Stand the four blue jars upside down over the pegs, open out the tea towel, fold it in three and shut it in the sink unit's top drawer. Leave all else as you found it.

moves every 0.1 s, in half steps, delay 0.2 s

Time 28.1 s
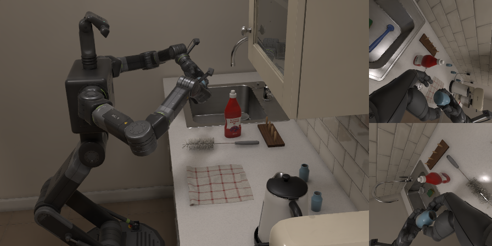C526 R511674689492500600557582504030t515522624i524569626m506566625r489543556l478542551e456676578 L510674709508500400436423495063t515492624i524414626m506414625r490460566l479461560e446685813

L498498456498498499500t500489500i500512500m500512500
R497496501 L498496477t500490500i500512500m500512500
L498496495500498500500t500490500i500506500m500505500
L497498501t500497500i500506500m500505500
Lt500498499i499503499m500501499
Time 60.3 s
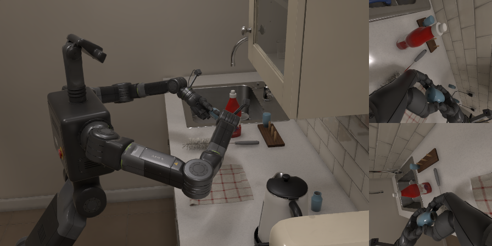C526 R528694651459500591552582524030t514523624i524568625m506569625r490543556l478541551e500688531 L524694659540500408441423474031t516478624i524432626m506432625r490459557l478459552e420695729

B501529432
B501531427
B502532424
B502533421
B502533422
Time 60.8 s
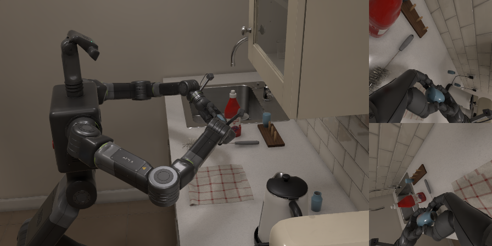C526 R529694632482500598557582511030t514523624i524568625m506569625r490543556l478541551e473688523 L527694642517500401437423489031t516478624i524432626m506432625r490457556l478458551e443695734

B501533422
B501532426
B501530430
B501527435
B501524443
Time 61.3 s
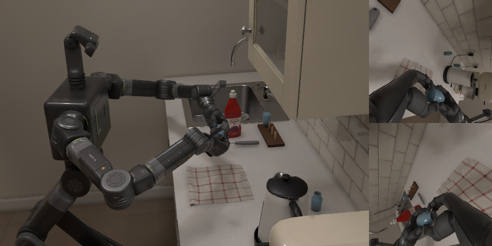C526 R524694611512500599557582493030t514523624i524568625m506569625r490543556l478541551e439688522 L525694620488500401436423508031t516478624i524432626m506432625r490457556l478458551e472695733

B501521451
B500517460
B500513470
B500508480
B500504491
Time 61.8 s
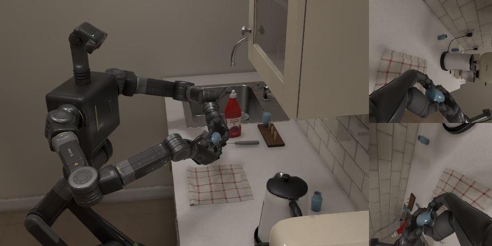C526 R518694597532500595555582482030t514523624i524568625m506569625r490543556l478541551e416688527 L521694606467500405440423521031t516478624i524432626m506432625r490457556l478458551e492695726

hold
hold
hold
hold
hold
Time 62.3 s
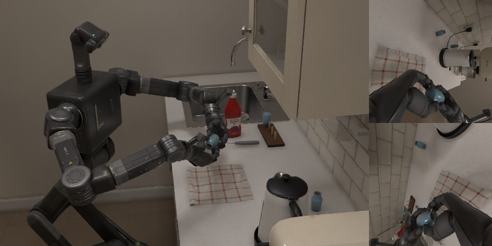C526 R516694594535500594554582480030t514523624i524568625m506569625r490543556l478541551e412688529 L519694603464500407440423523031t516478624i524432626m506432625r490457556l478458551e495695725

Rt501510498i499495499m500495498
Rt500502500i500499500m500499500
Rt500499500i500501500m500501500
Rt500499500i500502500m500502500
Rt500498500i500502500m500502500
Rt500498500i500503500m500503500
Rt501493500i500508500m500507500r500499502l500499502
Rt501489500i500513500m500512500r500499504l500499503
Rt501489500i500513500m500512500r500498508l501497504
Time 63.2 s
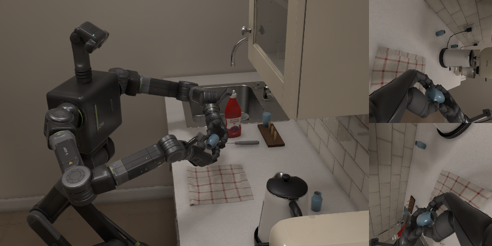C526 R516694594535500594554582480038t514519624i524571626m506573625r490543556l478541551e412688528 L519694603464500407440423523031t516478624i524432626m506432626r490457556l478458551e495695725

Rr500499506l501499505
hold
Rr500500502l500500503
Ri499501500r500500502
Rl500500502
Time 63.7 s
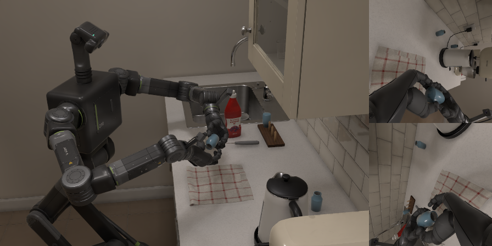C526 R516694594535500594554582480063t515507624i524586626m506586625r490541564l478539557e412688529 L519694603464500407440423523031t516478624i524432626m506432626r490457556l478458551e495695725

Rr500500502
hold
R496498495
R489498477
R482498460 L503498513501500498500
R478498451 L516498539502502496500
R480498452 L529498562506506492500
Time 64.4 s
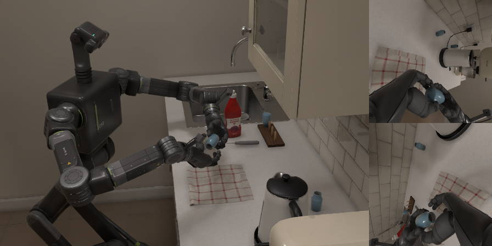C526 R515694591535500594554582480064t515507624i523586626m506586625r490540566l478539559e411688528 L519694603464500407440423523031t516478624i524432626m506432626r490457556l478458551e495695725

R483498462 L539498569514510485500
R489496478 L543498565520514479500
R494498490 L543498560522516475500
R497500496 L543500556522516475500
R498498499 L543498556523514473500
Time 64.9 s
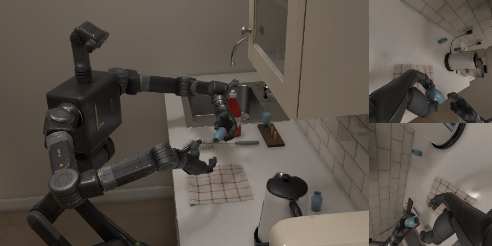C526 R511693580535500594554582480064t515507624i523586626m506586625r490540566l478539559e404689526 L529695619458516411432429519031t516478624i524432626m506432626r490457556l478458551e494692732

L541500557523514473500
L541498557522516475500
L540498554522516475500e504472502
L540500554522514475500e503472504
L542500555524514474500t502486497i498507498m500508497e505470498
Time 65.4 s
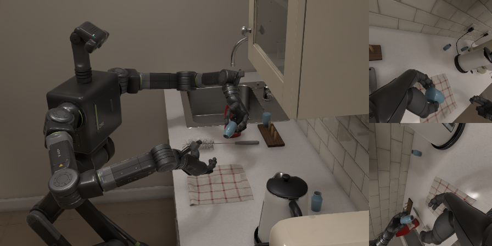C526 R511694580535500594554582480064t515507624i523586626m506586625r490540566l478539559e403689525 L540696634452544424420443517031t516478624i524432626m506432626r490457556l478458551e495686734

L540500554524516474500t502487497m500507497
L538498553522516475500t502486497
L537500555522514475500t501487497
L540500554522514475500t500486497
L538500553522514475500i500506498m500506498
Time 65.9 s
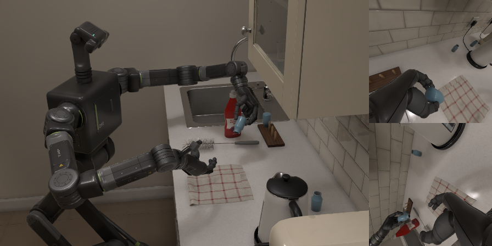C526 R511694580535500594554582480064t515507624i523586626m506586625r490540566l478539559e403689525 L552697650456569442411459519031t516478624i523432626m506432625r490457556l478458551e496679734

L538500553523516473500
L537502555523516473500
L538502553522514475500m500507498
L538502553522514475500t501484497i499507499m500508498
L536500552522514475500t502482496i498508498m499509497
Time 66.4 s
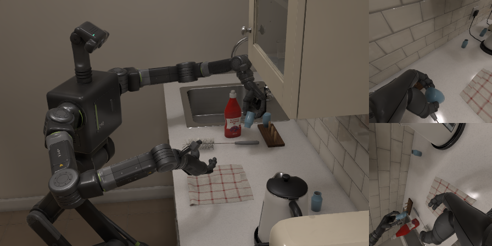C526 R511694580535500594554582480064t515507624i523586626m506586625r490540566l478539559e403689525 L563699665468588464406477526031t516478624i524432625m507432625r490457556l478458551e496675735

L537500555523514473500i498509498e498488508
L537502555523516473500e497488510
L537504555522516475500t501482496i499509498
L540506558521514477500
L545510566517510480500
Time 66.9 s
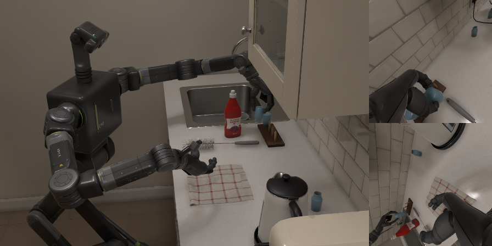C526 R511694580535500594554582480064t515507624i523586626m506586625r490540566l478539559e403689525 L575701681487598487407492536031t516478624i523432625m506432625r490457556l478458551e495672737

L546514568513508484500t501484496i499508498
L537512555506504492500t501482496i499509498
L524508537
L510502516501500498500
L502498505t500484496i499508498
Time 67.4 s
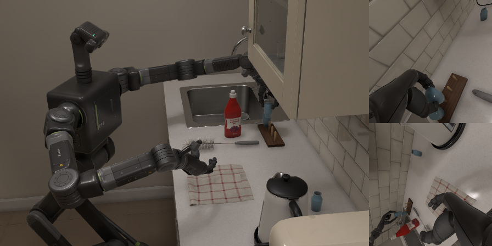C526 R511694580535500594554582480064t515507624i523586626m506586625r490540566l478539559e403689525 L587704697499600499409500542031t516478624i523432625m506432625r490457556l478458551e495673737

Lt500487497i499506498m501507498
hold
hold
hold
hold
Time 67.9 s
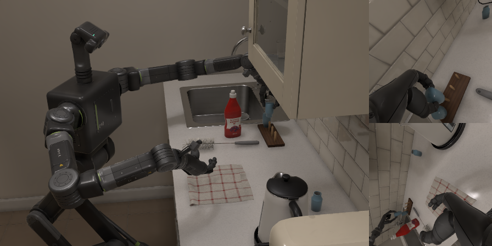C526 R511694580535500594554582480064t515507624i523586626m506586625r490540566l478539559e403689525 L588705699500600500409500542031t515478624i523432625m507432625r490457556l478458551e495673736

L496496498
R496498498
hold
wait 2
L498514499
L499532497
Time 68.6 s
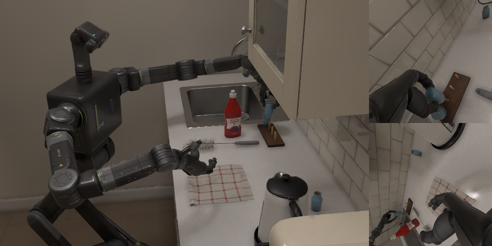C526 R511694580535500594554582480064t515507624i523586626m506586625r490540566l478539559e403689525 L588705698500600500409500542031t515478624i523432625m507432625r490457556l478458551e495673736

L499534497
L498526499
L496528498
R497498501 L496534498
L497540501e499512502
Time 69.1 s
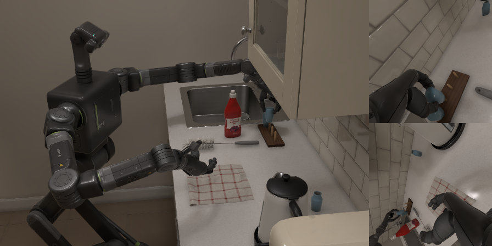C526 R511694580535500594554582480064t515507624i523586626m506586625r490540566l478539559e403689525 L588712698500600500409500542031t515478624i523432625m507432625r490457556l478458551e495676737

L497540501
L497532501
L498524499
L498508499
hold
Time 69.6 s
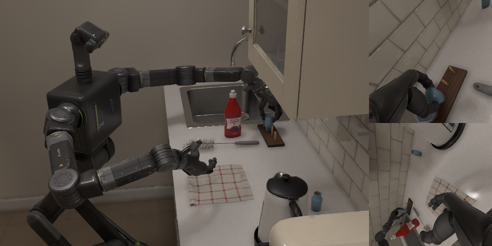C526 R511694580535500594554582480064t515507624i523586626m506586625r490540566l478539559e403689525 L588722698500600500409500542031t515478624i523432625m507432625r490457556l478458551e494680737

Li500505499
hold
hold
Lt501486497i499506499m499508497
Lt500493499i499503500m499504499
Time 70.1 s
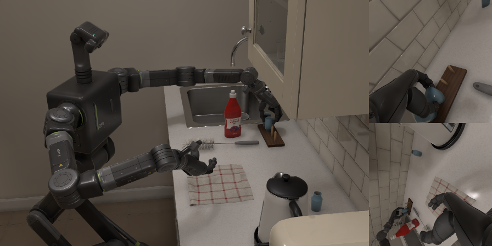C526 R511694580535500594554582480064t515507624i523586626m506586625r490540566l478539559e403689525 L588723698500600500409500542031t515478624i524432625m507432625r490457556l478458551e494681737

Lt500501500i499500500m501500500
Li500499500m501499500
Lt500502500i500498500m501498500
Lt500502500i500498500m500498500
Lt500503500i500497500m500497500
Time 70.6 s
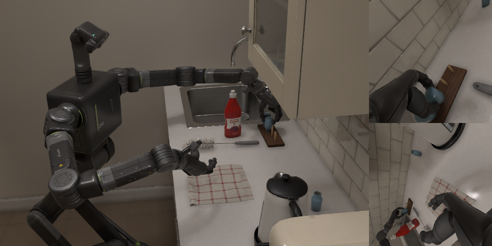C526 R511694580535500594554582480064t515507624i523586626m506586625r490540566l478539559e403689525 L588723698500600500409500542034t516480624i524430626m507430625r490457556l478458551e494681737

Lt500507500i500491500m499491500r500502504l500501503
Lt500512500i500486500m499486500r500501504
Li500488500m499487500r500502507l501502506
hold
Lt500502500r500500504l500500503
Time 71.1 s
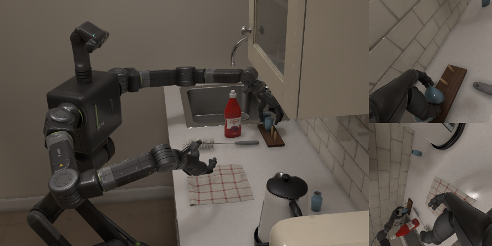C526 R511694580535500594554582480064t515507624i523586626m506586625r490540566l478539559e403689525 L588724698500600500409500542056t515489624i524418626m507418626r490458559l478459554e494681737

Lr500500502l500500502
Lr500500502
Li500499500
L496480498499500502500r500500502l501500501
L494448495498498504500
L483426480492496507500
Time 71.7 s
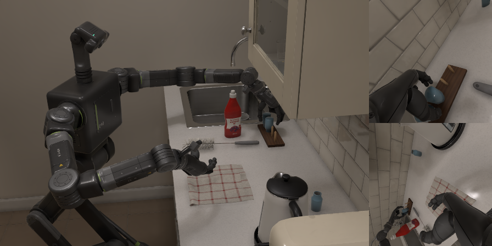C526 R511694580535500594554582480064t515507624i523586626m506586625r490540566l478539559e403689525 L588723698500600500409500542064t515493624i524414626m506413626r490459565l478461559e494681737

L470426462486490515500
L460436451480486521500
L455448443478486525500
L455456443477484527500
L454458441477484527500e503484490
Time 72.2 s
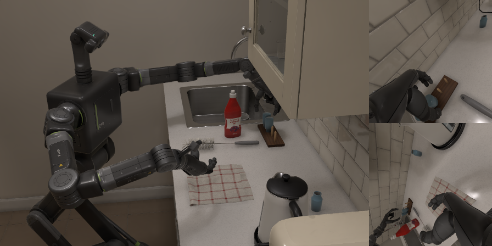C526 R511694580535500594554582480064t515507624i523586626m506586625r490540566l478539559e403689525 L581707689488598487407493535064t515493624i524414626m506413626r490459566l479461559e495675736

L453460442477484524500
L453462442477484524500
L453466442477486527500
L453470442477486527500
L453474442476484526500
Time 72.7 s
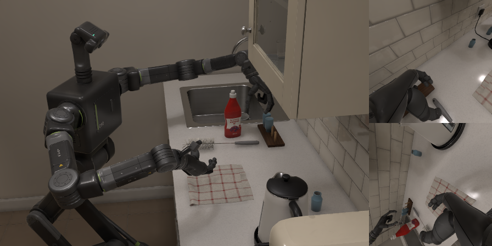C526 R511694580535500594554582480064t515507624i523586626m506586625r490540566l478539559e403689525 L568696672469588464406477524064t515493624i524414626m506413626r490459566l479461559e496672735

L452478444476484526500
L450482443476484526500
L451486442476484526500e497512505
L453492442476486526500
L451496442477486527500
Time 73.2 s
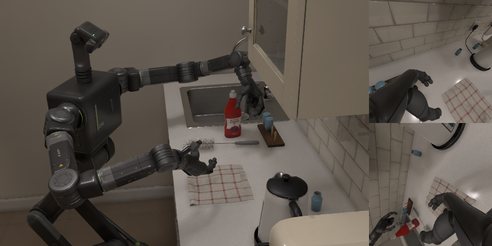C526 R511694580535500594554582480064t515507624i523586626m506586625r490540566l478539559e403689525 L555690655457568441410459518064t515493624i524414626m506413626r490459566l479461559e496675734

L451500442477484527500
L451504442476484526500
L450508443476484526500
L450510443477484524500
L449514441477484524500
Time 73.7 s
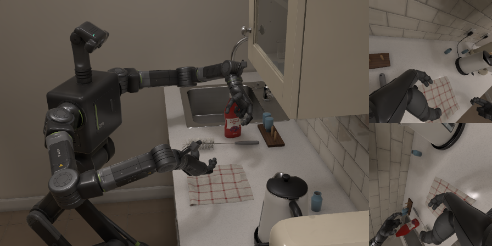C526 R511694580535500594554582480064t515507624i523586626m506586625r490540566l478539559e403689525 L542689638454542422420442516064t515493624i524414626m506413626r490459566l479461559e495681735

L451516442476486526500e494530499
L450514443477486527500e495528497
L450514443478484525500
L456512451480486521500
L465508462485490517500
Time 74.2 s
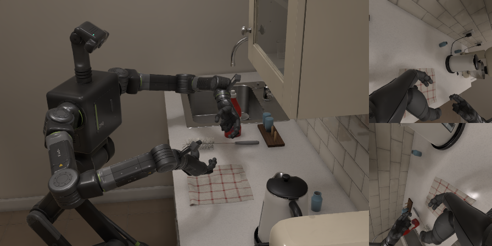C526 R511694580535500594554582480064t515507624i523586626m506586625r490540566l478539559e403689525 L530692621460513409433428519064t515493624i524414626m506413626r490459566l479461559e493690735

L476506477490494511500
L489502490
hold
hold
hold
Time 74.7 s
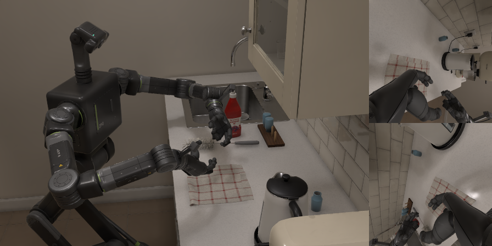C526 R511694580535500594554582480064t515507624i523586626m506586625r490540566l478539559e403689525 L524694613465500406440423522064t515493624i524414626m506413626r490459566l479461559e493695733

hold
hold
R498498504 L500498504
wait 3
B500498502
B500494510
B500487521
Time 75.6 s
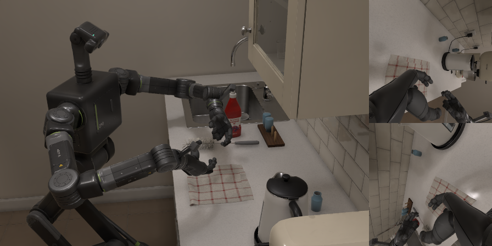C526 R511694580535500594554582480064t515507624i523586626m506586625r490540566l478539559e403689525 L524694614465500406440424522064t515493624i524414626m506413626r490459566l479461559e493695733

B500480532
B500474542
B501469552
B502464559
B502459566
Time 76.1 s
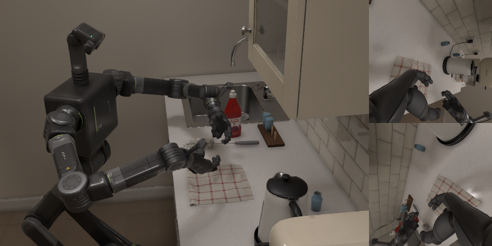C526 R515694584526500596556582485064t515507624i523586626m506586625r490540566l478539559e413689519 L525694619474500403438423517064t515493624i524414626m506413626r490459566l479461559e482695734

B502456571
B502454576
B503453578
B503453577
B503452578
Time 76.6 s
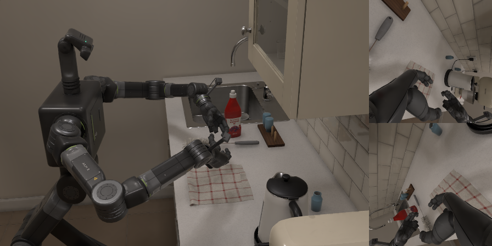C526 R524694595501500600558582500064t515507624i523586626m506586625r490540566l478539559e442689506 L524694631499500400436424500064t515493624i524414626m506413626r490459566l479461559e454695732

B502454575
B502457570
B502461565
B501465558
B501470549
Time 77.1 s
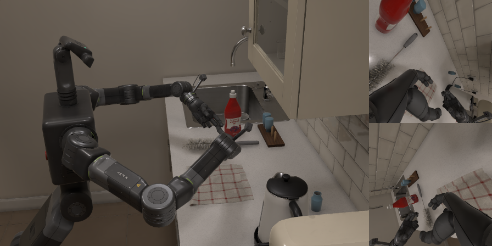C526 R530694609472500596555582516064t515507624i523586626m506586625r490540566l478539559e477689501 L521694644528500404438424482064t515493624i524414626m506413626r490459566l479461559e424695721

B501475540
R497496501 B500482529
B500489519
B500495509
hold
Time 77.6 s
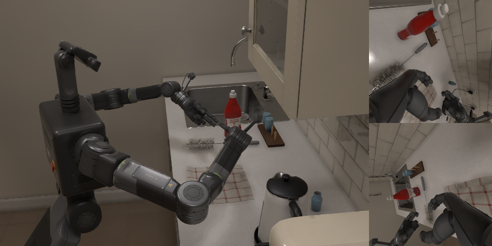C526 R533694618456500590551582525064t515507624i523586626m506586625r490540566l478539559e498689503 L517694651544501410442423471064t515493624i524414626m506413626r490459566l479461559e408695711

hold
hold
hold
R518500482489500495500 L487498520
R538502465479500489500 L475498545
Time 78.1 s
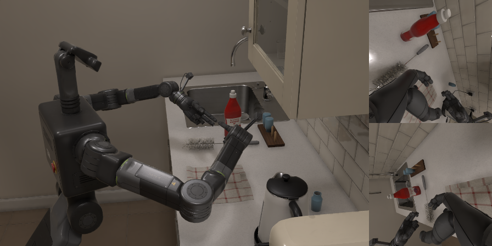C526 R532694620455500589551582526064t515507624i523586626m506586625r490540566l478539559e500689504 L516694652545500411443423471064t515493624i524414626m506413626r490459566l479461559e407695710

R549502456471498483500 L468498562
R554502451467498481500 L467498564
R558502449464500482500 L473498553
R558504449466500483500 L480498535
R559504449467498481500 L488498519
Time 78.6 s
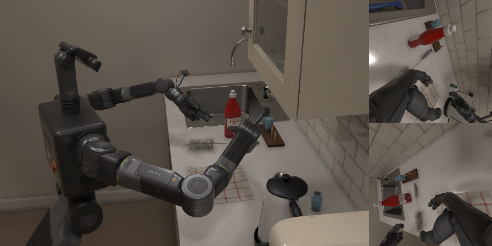C526 R543695610455522587560579511064t515507624i523586626m506586625r490540566l478539559e501683505 L511694664546500411443424470064t515493624i524414626m506413626r490459566l479461559e399695713

R559504449465498480500
R558506449464500482500 L497498501
R558506449464500482500e509466522
R558506451465500480500
R558504453465500480500 L498496499
